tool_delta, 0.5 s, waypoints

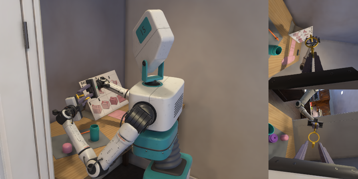R -314 631 1648, -39 5 -92, -26 -96 6, 46. L -274 613 1544, 24 1 97, -26 -96 7, 9. Base. Camera 913, 1 33 94, 100 -2 0

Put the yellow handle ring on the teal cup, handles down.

R500497453504499498500 L497500499501501502491 B500500500
